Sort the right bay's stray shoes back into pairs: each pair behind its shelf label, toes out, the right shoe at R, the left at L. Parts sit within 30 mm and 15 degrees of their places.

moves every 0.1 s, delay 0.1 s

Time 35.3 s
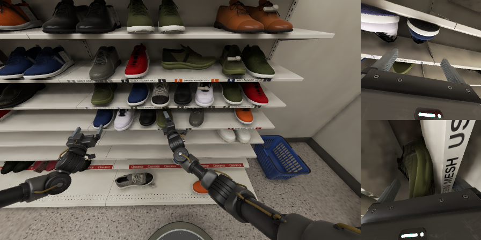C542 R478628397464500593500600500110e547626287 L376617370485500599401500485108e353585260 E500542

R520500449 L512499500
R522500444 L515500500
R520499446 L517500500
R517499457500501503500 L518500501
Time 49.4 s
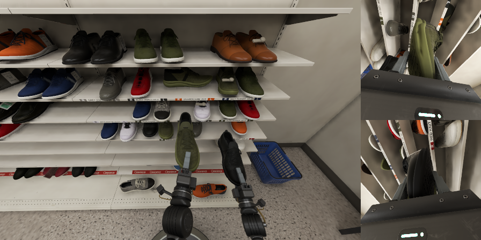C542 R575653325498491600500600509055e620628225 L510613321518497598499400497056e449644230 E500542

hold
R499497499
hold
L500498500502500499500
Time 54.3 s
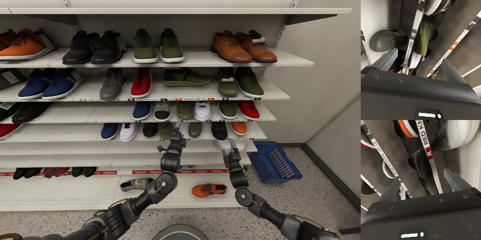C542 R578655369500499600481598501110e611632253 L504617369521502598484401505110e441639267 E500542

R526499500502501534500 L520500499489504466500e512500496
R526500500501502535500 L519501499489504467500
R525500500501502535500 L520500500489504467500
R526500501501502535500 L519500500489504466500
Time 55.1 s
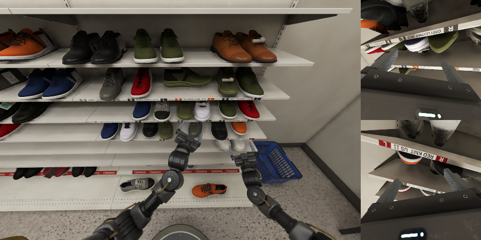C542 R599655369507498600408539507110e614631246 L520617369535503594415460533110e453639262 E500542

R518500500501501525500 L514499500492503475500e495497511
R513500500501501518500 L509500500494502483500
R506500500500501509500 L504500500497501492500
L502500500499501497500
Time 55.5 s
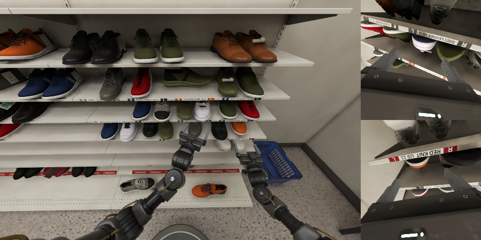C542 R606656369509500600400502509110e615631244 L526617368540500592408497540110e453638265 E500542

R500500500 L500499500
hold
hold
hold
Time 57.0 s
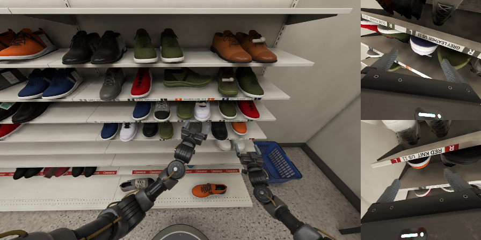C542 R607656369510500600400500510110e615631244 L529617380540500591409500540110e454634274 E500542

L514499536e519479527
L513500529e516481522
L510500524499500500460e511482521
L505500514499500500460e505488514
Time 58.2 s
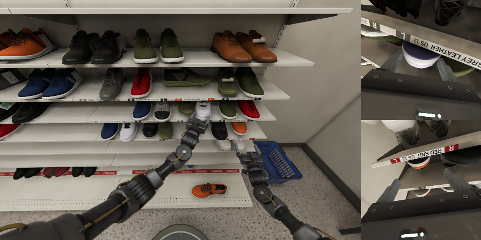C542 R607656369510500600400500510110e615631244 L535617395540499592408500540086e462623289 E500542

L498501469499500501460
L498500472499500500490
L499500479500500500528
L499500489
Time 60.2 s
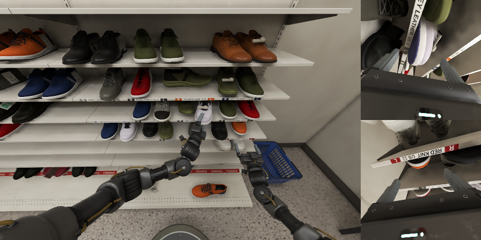C542 R607656369510500600400500510110e615631244 L536617385540491591488401495090e451620296 E500542

L502500521507499508460
L501500512504499504460
L500500504501500501460
L499500500500500500460
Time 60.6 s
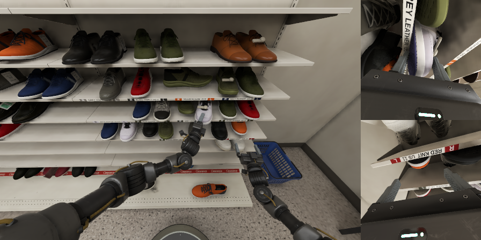C542 R607656369510500600400500510110e615631244 L536617391540488591495401488053e454617299 E500542

L499499500500500500490
L500499500500500500490
L500499500500500500490
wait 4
R496500500 L499499487
R492500500 L498499472
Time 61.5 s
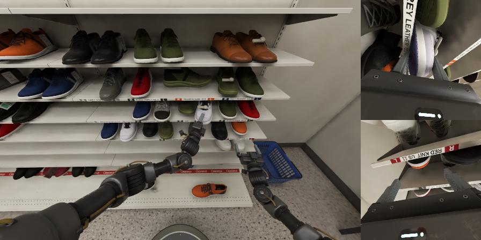C542 R607656369510500600400500510110e615631244 L536617391540487591495401488053e454617299 E500542

R487499499 L497500455e484516486
R484498499 L496499443e483518481
R479499499 L496499435e486521476
R475499499 L495499434e490522472
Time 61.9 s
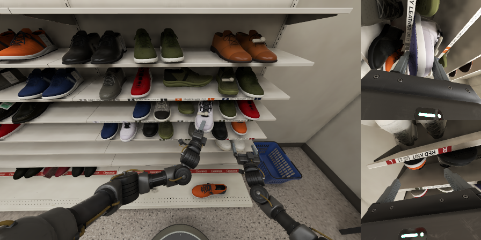C542 R601656369510500600400500510110e612633244 L535617371540488591496401489053e448623293 E500542

R473500499 L496499435e494522469
R472499499 L496499434e497521466
R470499499 L496499434e500522460
R470499499 L495499437e500524450
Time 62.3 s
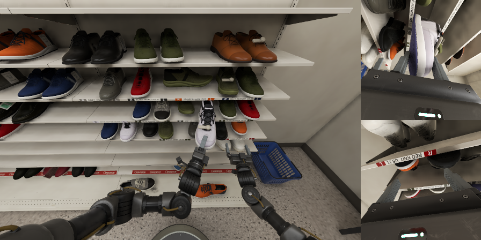C542 R590656369510500600400500510110e606636244 L533617344540488591496401489053e445632280 E500542

R470500499 L493499449e498522447
R471500500 L488498463e492515458
R471500500 L474498479
R470500500 L460499492503499499500
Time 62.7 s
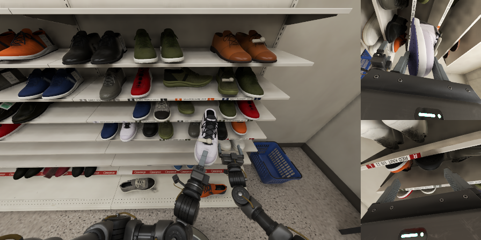C542 R578656369510500600400500510110e598639245 L529617325541490591496401491053e443640261 E500542

R470500499 L445499499504498498500
R470499499 L437499499504498498500e440495499
R471499499 L433500499504498499500e434490499
R471499500 L433500500504498500500e433485497
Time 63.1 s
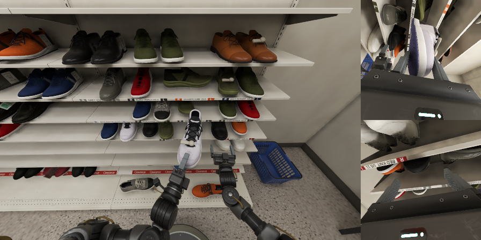C542 R566656368509500600400500509110e590641246 L506618323539488591495401489053e424641258 E500542

R470500500 L434499500504498499500e433480494
R470500499 L434499499504498499500e434475492
R471500498 L434500499e436470491
R471500499 L433500499504498500500e438466489
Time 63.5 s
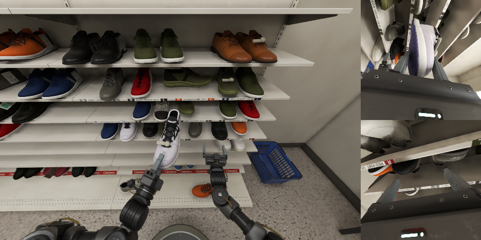C542 R554656368510500600400500510110e581643247 L479618323537485592496401486053e397633256 E500542

R470500499 L434500499504498499500e443462488
R471500500 L434500499504498499500e447459487
R471499499 L434500500e452457486
R472499499 L434500500503498500500e458457486
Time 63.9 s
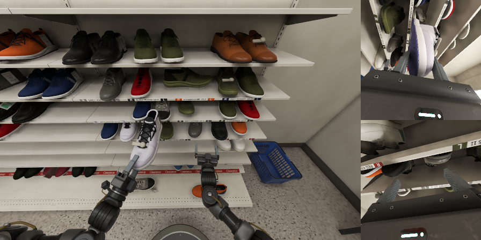C542 R540656368510500600400500510110e569643249 L449619322535483592495401483053e367612249 E500542

R473500499 L434499499504498500500
R475500500 L434500499504498500500e470461480
R479500499 L435500499504498500500
R484499499 L439500499
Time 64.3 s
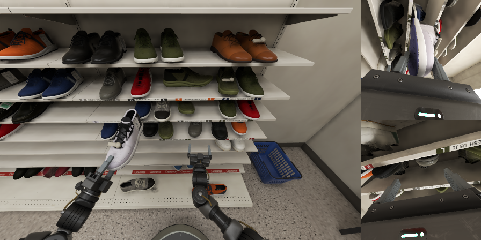C542 R531656368510500600400500510110e562643250 L425620322534481592496402481053e356599244 E500542

R488500499 L451498500503498499500e488478486
R492500500 L467498500
L484498500
L495498500
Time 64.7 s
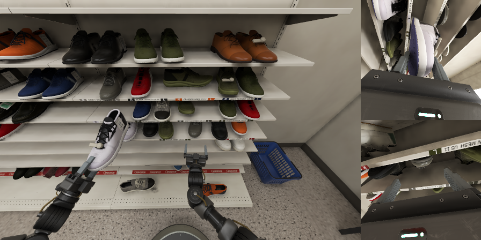C542 R526656367510500600400500510110e558643251 L407620322532480592496402480053e351588238 E500542

hold
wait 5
L501497500
hold
hold
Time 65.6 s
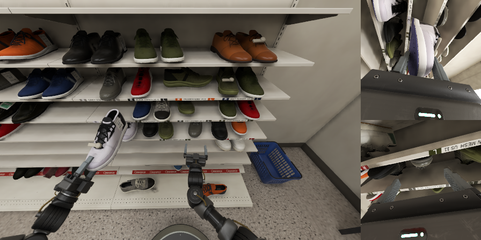C542 R526656367510500600400500510110e557643251 L406620322532480593496402480053e350587238 E500542

hold
R502500512500498500500
R503500526500497500500
R504499542500497500500
R503500549500496501500
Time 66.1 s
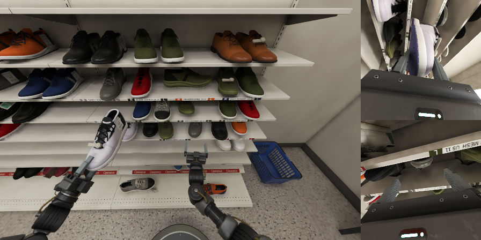C542 R527656373507500600400500507110e558642255 L406620322532480593496402480053e350587238 E500542

R503499547
R503500540
R502499532
R501500525500500500460
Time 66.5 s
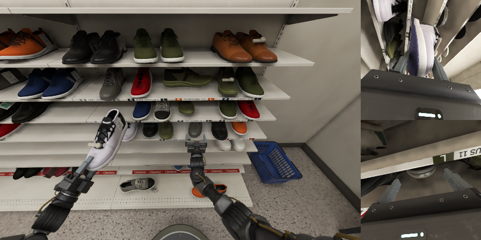C542 R528656391504499600400500504110e556637271 L406620322532480593496402480053e350587238 E500542

R501500514500500500460
R500500505499500500460
R501500500499500500460
R501500499500500500460
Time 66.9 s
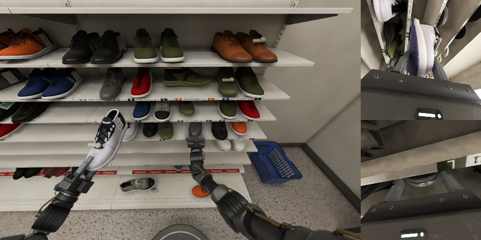C542 R528656398504500600400500504082e553633277 L406620322532480593496402480053e350587238 E500542

R501500499500500500490
R500500497500500500490
R498500488500500500490
R496500476e509510481
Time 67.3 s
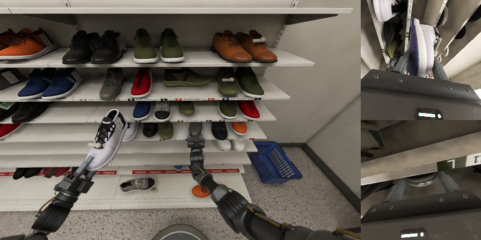C542 R528656398504500600400500504082e553633277 L406620322532480593496402480053e350587238 E500542

R493500464
R492500458
R493500461
R495500471500500500529
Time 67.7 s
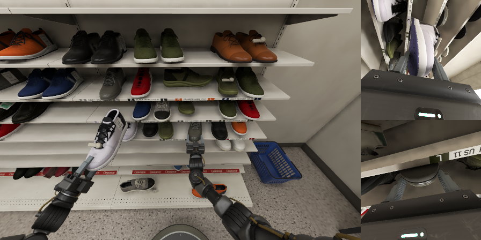C542 R526656385504500600400500504081e556638266 L406620322532480593496402480053e350587238 E500542

R497500484
R500500494
R501499499
R500499499500500499500
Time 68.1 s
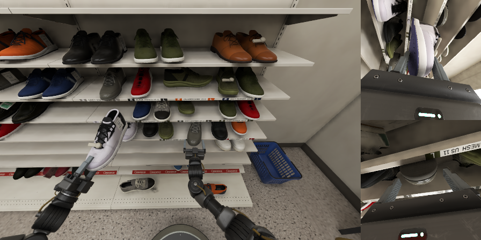C542 R524656378504500600400500504110e558641260 L406620322532480593496402480053e350587238 E500542

R499499497500500492500
R499499494500500482500
R498499492500500470500
R498499492500500461500
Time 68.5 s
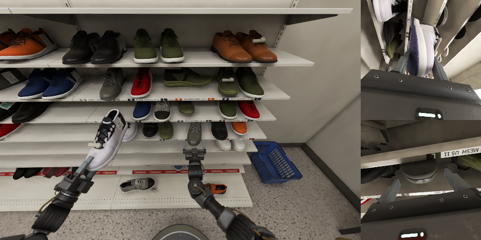C542 R524656376504500600401512504110e559641259 L406620322532480593496402480053e350587238 E500542

R498500495501500456500
R500500499502499454500
R500499501502499454500e514496516
R501499501503499455500
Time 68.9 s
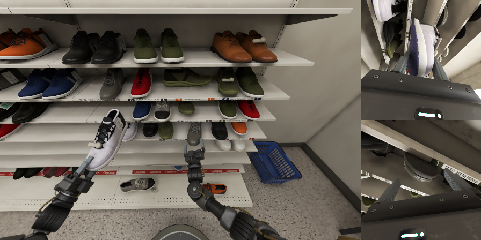C542 R523656374502496600425566504110e563640262 L406620322532480593496402480053e350587238 E500542

R501499501503500458500
R502500504503500464485
R502501513504501472500
R504504521506501480481
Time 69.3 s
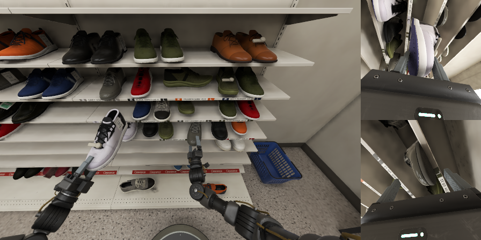C542 R524655375498492600475597507104e567639268 L406620322532480593496402480053e350587238 E500542

R504503523506501487500
R504503519505501491460
R502502511502501495460
R501500504501500498460
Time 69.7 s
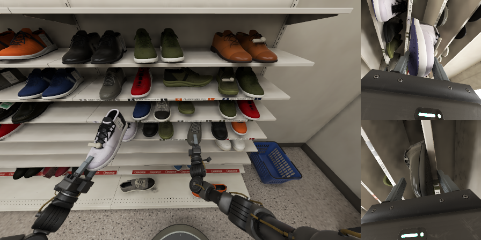C542 R525657384497484599498599516071e561635275 L406620322532480593496402480053e350587238 E500542

R501500500500500500460
R501500499500500501490
R501500499500500501490
R501500499500500501490
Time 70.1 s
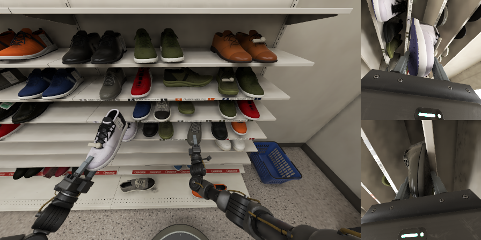C542 R525657385497484599500599516047e560635276 L406620322532480593496402480053e350587238 E500542

hold
hold
hold
hold
R498498488 L501498497
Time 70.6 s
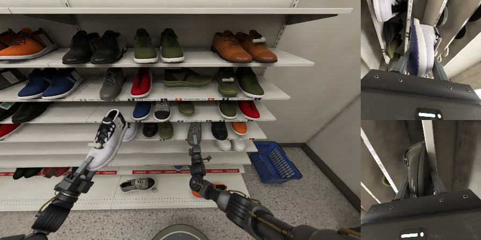C542 R525657385496484599500599516047e560635276 L406620322532480593496402480053e350587238 E500542

R495496474 L500498494
R492496456 L500498491e501503492
R490497445 L499498490503499500500e501504490
R488498438 L499499491503498500500e503507491
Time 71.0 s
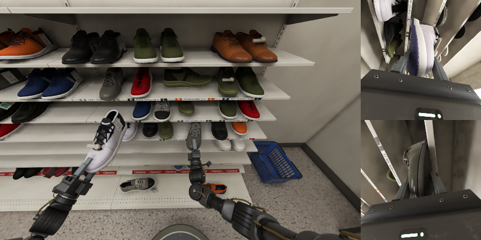C542 R523657372497485599499599515047e565638270 L406620319532480593496402480053e350587236 E500542

R488498437 L499498494503497499500e504509493
R488498436e505510455 L500499497503496499500e506512494
R488498437e500509447 L500500499504495499500
R489495439501500500500e499506448 L499500499504494499500
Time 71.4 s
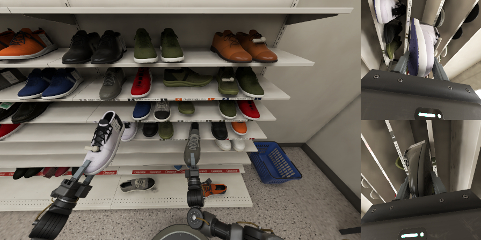C542 R518657343497485599499599515047e569644247 L406621317526478594497403478053e352591233 E500542

R492492444e501504453 L499500499504494499500e508516492
R499485457501499500500e511501462 L500499500503496499500
R508476471502497500500e524499476 L500499500503497500500
R520463486503495500500 Le504507495
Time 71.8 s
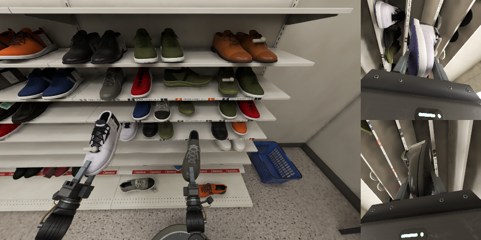C542 R516653326496486599499599514047e571645233 L405621318520476595497403476053e354594231 E500542

R529454496503494500500
R535447501504493500500 L501498499
R536445500504493500500
R535446500505494500500
